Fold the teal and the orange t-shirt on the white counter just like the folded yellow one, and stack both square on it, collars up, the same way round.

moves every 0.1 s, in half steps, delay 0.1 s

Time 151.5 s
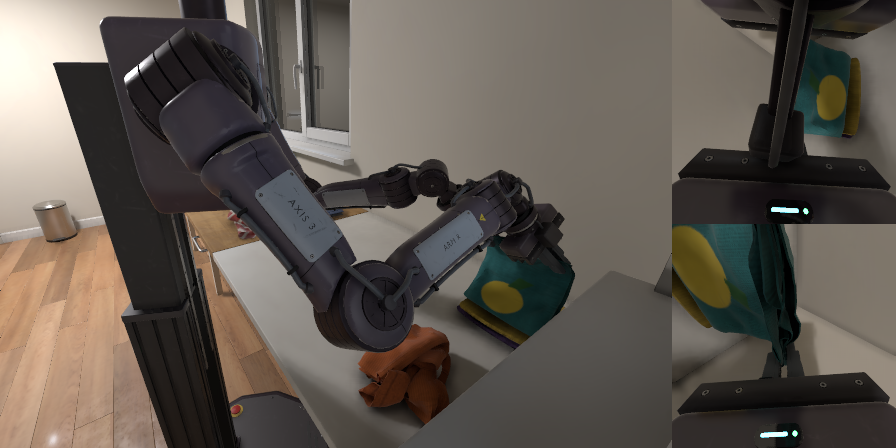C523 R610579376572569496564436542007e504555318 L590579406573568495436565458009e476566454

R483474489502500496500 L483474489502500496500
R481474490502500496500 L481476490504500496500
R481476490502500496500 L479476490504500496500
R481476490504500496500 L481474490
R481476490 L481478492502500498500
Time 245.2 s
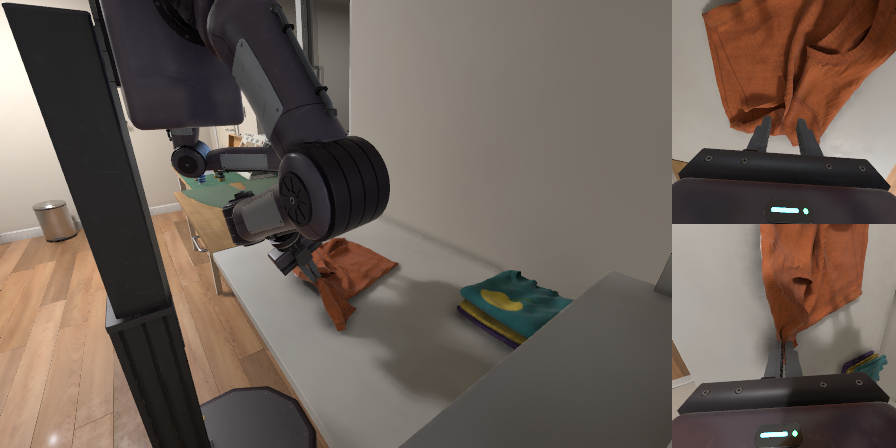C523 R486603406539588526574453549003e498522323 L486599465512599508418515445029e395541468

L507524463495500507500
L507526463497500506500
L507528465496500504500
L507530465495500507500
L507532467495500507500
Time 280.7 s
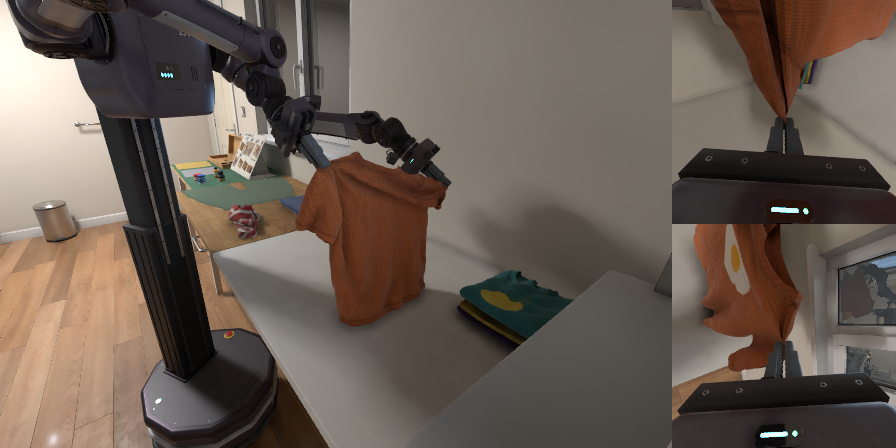C523 R493534395557565450537425445003e417459373 L574559449569561462464575555003e462517520

R467544539506500503500e523476538 L471544539504502504500
R468542541506500503500e526484542 L471542539504500504500
R468544541506498503500e521500532 L471544539504500504500
R468544541506498501500e516516523 L471546539504500504500
R467544539506500501500 L473544537504500504500
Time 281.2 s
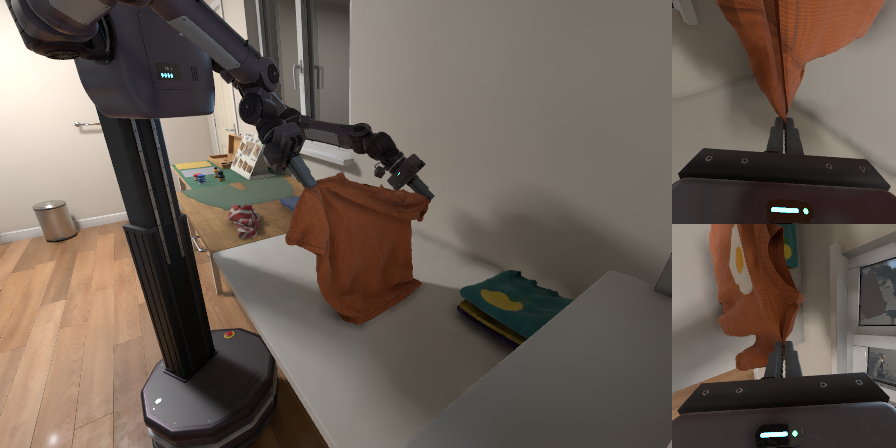C523 R485547406556569454540429441003e423454382 L568572459567565463462572558003e457523529

R467546539506500503500 L473544535504502504500
R469544539506498503500 L475544534504502504500
R469544539506498503500 L475544532504500504500
R467544539506500501500 L475542532504500504500e486508505
R468544541506498501500 L475540532504500504500
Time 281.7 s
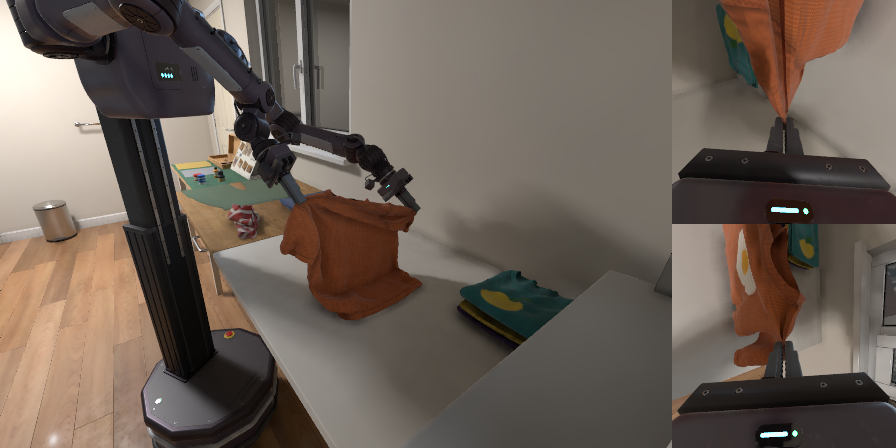C523 R478560417554573459542434437003e427463388 L561584469564569465460568561003e452526535

R468542541508498503500 L475542530504500504500
R467542539508500503500 L479540530504500504500
R469544539506500501500e510532525 L478540528504502504500
R469546539506498501500e508530525 L478540528504502504500
R468544541506498503500e506532522 L479538530504500504500
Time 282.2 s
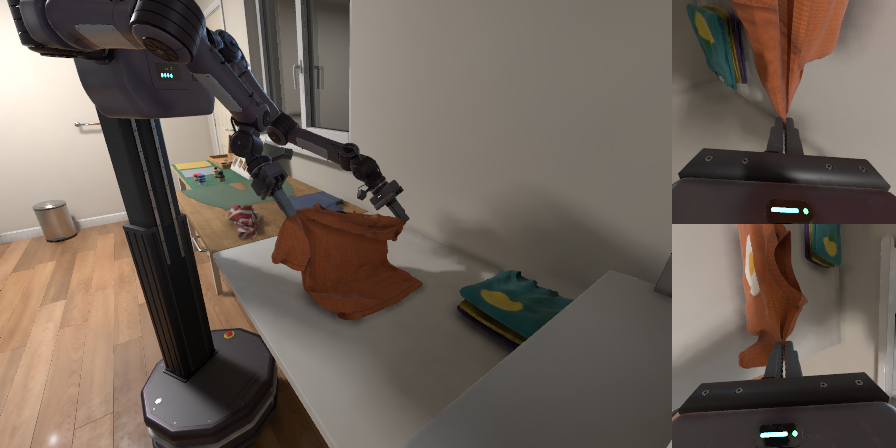C523 R470572429553577464544439434003e430472395 L555596477560573467458564564003e449527539

R468542541506498503500e504532524 L480534528504500504500
R467544539506500501500e499544516 L480536526506500503500
R467544539506500501500e495548514 L480536524504500504500
R467544539506498503500 L480534524504500504500
R470544541508498503500 L482530524504500504500
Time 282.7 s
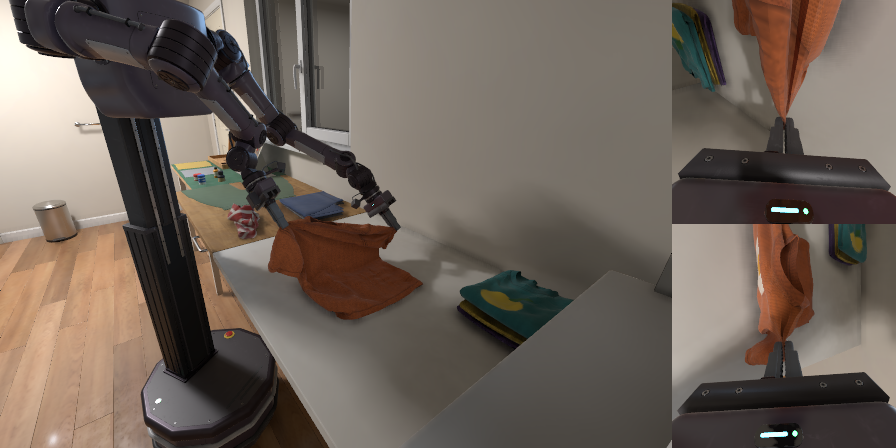C523 R463585440552580469546444431003e430484401 L551607485557576470456560566003e446528541

R470544541508500501500 L482528524504500504500
R468544541506500501500e489548511 L482528524504502504500
R468544541506498503500e483552508 L482526524504502504500
R469544539506498503500e478552504 L482524524504500504500
R469542539506498501500e479548508 L480522524504500504500
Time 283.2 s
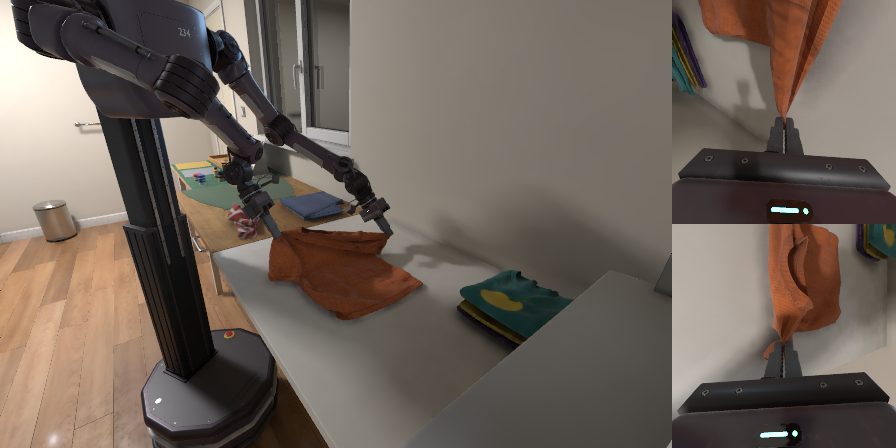C523 R455597452550583475548450428003e428496406 L546615491554579472454556569003e445529542

R467544539508500501500e477546508 L480518524504500504500
R468544541508500503500e479540510 L482514524504500504500
R469544539506498503500e477540510 L482512526504500504500
R469544539506498501500e473542508 L480510528504500504500
R469544539506498501500e475536512 L478508528504500502500
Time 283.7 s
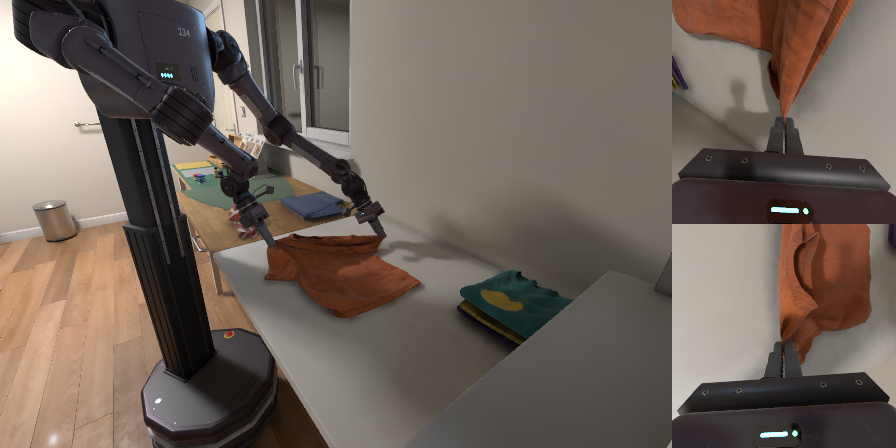C523 R448610463548585480549455426003e421509409 L542620499551582475452551571003e444529545

R469544539508498503500e477530516 L477506530504502502500
R469544539508498503500e475532516 L473504535504502504500
R471542537506500501500e475532516 L475500532504500504500
R480526522e483520510 L484498522
R491508507502498500500
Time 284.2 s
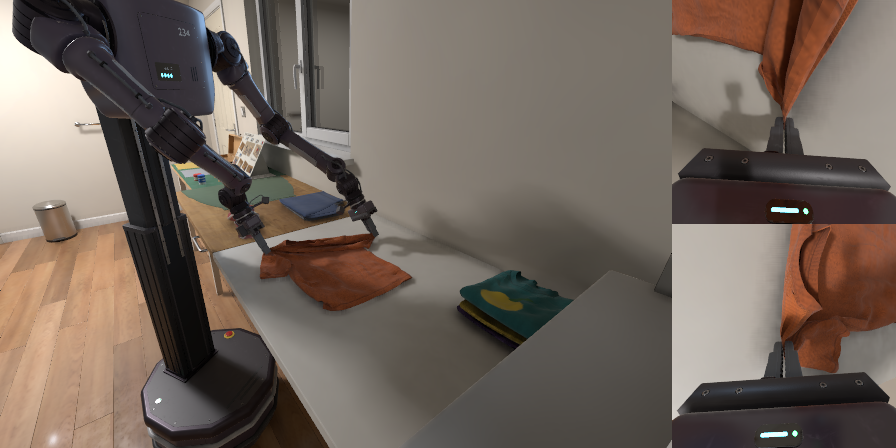C523 R440622474547587485550460423003e414519414 L536622507548585478451547574003e440528551

R498500498 L500496498500500500500
hold
hold
hold
hold
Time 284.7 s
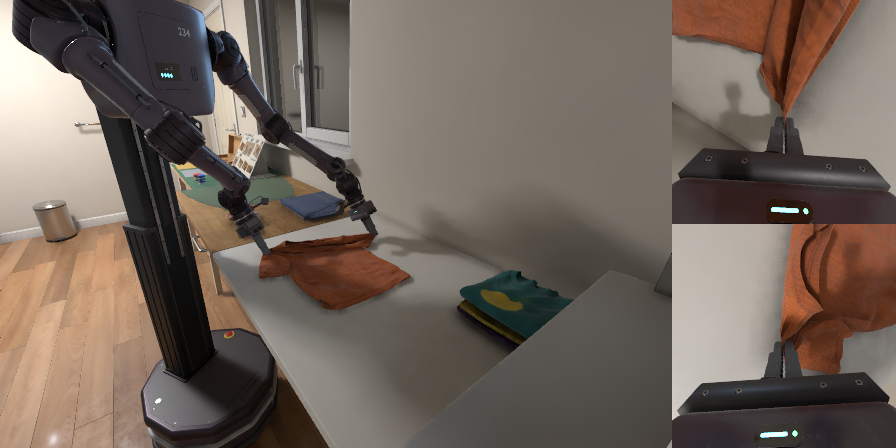C523 R440622474547587486551461424003e413519414 L536622507548585478451547574003e440528552

hold
hold
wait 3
R500500498 L500502500
R504502498 L500504500
R506504497500500502500 L500504500
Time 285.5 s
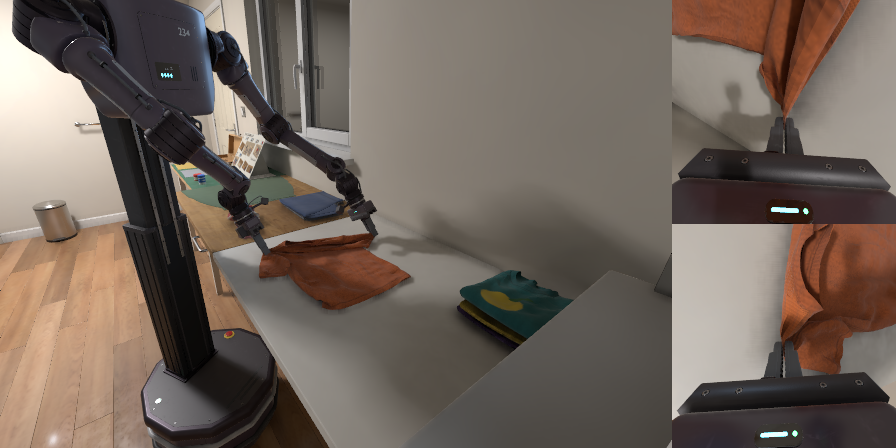C523 R440622474547587486551461424003e413519414 L536622507548585478451547574003e440528552

R506504497e496504496 L498506500
R504504500e493506495 L498506500
R504504498e494506497 L498506500
hold
R500500498502502500500
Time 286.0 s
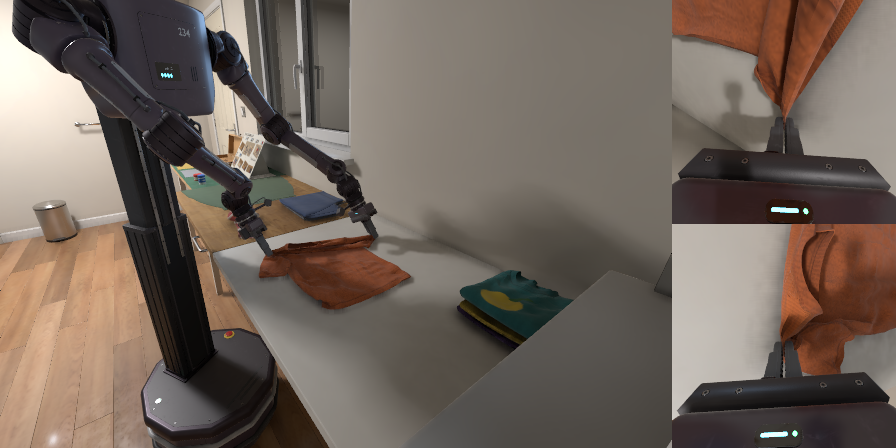C523 R443624474546588486552461424003e412520414 L536624508548585478451547574003e441528550

hold
R498498498500500500500
hold
hold
L498498498500500500527
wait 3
